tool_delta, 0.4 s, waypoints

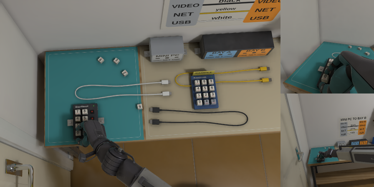R -209 1301 227, -61 79 2, -5 -6 100, 9, tips 15 26 121, 16 65 123, 6 35 82, -8 30 76, -18 31 68. Base. Camera 1340, 1 96 28, 100 -1 0

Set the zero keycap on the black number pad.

R502502495505499504508t500500500i499515500m500501503r500501502l500501502 B500500500
